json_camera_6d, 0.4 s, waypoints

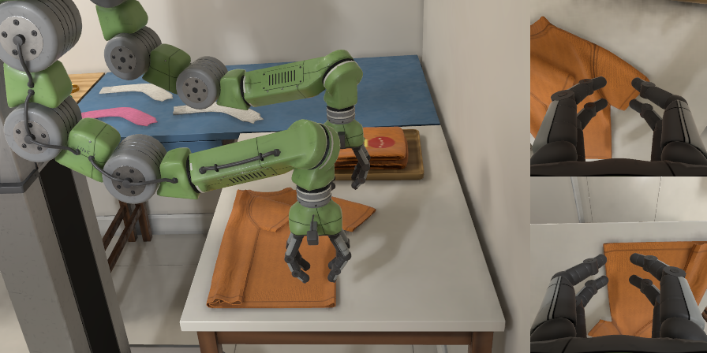R 98 170 1167, 9 88 47, -99 3 13, 32, tips 18 -24 147, 18 24 146, -18 24 147, -18 -24 146. L 174 7 1424, 9 87 49, 99 -3 -13, 35, tips 18 25 147, 18 -25 147, -18 -25 146, -18 25 146. Base. Camera 1562, -9 -87 -48
{"right": {"position": [0.098, 0.170, 1.167], "rotation": [-0.095, 0.479, -0.873, -0.991, 0.033, 0.127], "gripper": 0.032, "thumb": [0.018, -0.024, 0.147], "index": [0.018, 0.024, 0.146], "middle": [-0.018, 0.024, 0.147], "ring": [-0.018, -0.024, 0.146]}, "left": {"position": [0.174, 0.007, 1.424], "rotation": [0.101, -0.494, 0.863, 0.991, -0.030, -0.133], "gripper": 0.035, "thumb": [0.018, 0.025, 0.147], "index": [0.018, -0.025, 0.147], "middle": [-0.018, -0.025, 0.146], "ring": [-0.018, 0.025, 0.146]}, "base": [0.000, 0.000, 0.000]}

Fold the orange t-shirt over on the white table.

{"right": {"position": [0.113, 0.202, 1.183], "rotation": [-0.095, 0.479, -0.872, -0.991, 0.037, 0.129], "gripper": 0.033, "thumb": [0.018, -0.024, 0.147], "index": [0.018, 0.024, 0.146], "middle": [-0.018, 0.024, 0.147], "ring": [-0.018, -0.025, 0.147]}, "left": {"position": [0.206, 0.048, 1.434], "rotation": [0.101, -0.492, 0.865, 0.990, -0.036, -0.136], "gripper": 0.035, "thumb": [0.018, 0.026, 0.146], "index": [0.018, -0.026, 0.147], "middle": [-0.018, -0.025, 0.147], "ring": [-0.018, 0.025, 0.146]}, "base": [0.000, 0.000, 0.000]}
